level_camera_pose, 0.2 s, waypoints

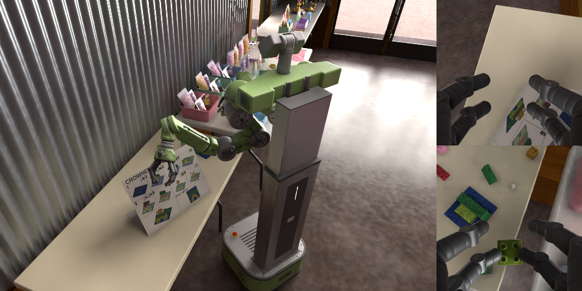R 29 1047 1756, -50 86 1, 1 0 100, 44, tips 18 -30 147, 18 30 147, -18 17 145, -18 -17 145. L -243 985 1030, -14 77 -63, -98 0 21, 43, tips 18 30 146, 18 -30 147, -18 -30 147, -18 30 147. Base. Camera 1279, 0 60 80, 100 -1 0
R507762689450586501501500600044t500500500i500500500m500500500r500500500 L439746508486577437402500521043t500500500i500500500m500500500r500500500 B500500500

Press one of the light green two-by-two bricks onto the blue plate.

R507767689m500485494r500515494 L439751508486577437402500521043i500500499m500500499r500500499
